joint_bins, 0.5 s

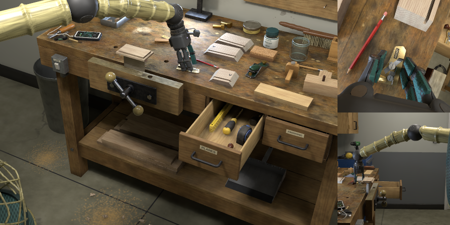R joints 99 -5 38 43 -62 -60 -101, 1036 14 927, 26 -21 -94, -61 -79 1, 45. Torso joints 720. Camera 414 -1722 2025, 24 77 -59, 96 -29 1

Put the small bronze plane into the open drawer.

144 138 127 138 136 120 128 80 128
